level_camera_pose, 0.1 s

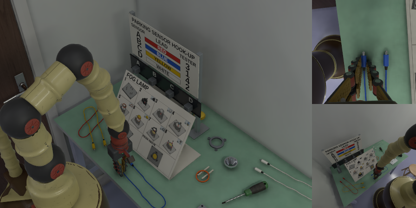R -211 1475 1152, -6 100 8, 79 0 61, 11. Camera 1496, -3 69 72, 100 4 0
R447869538494600508579500561011

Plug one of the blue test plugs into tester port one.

R446862539496599510581497558000
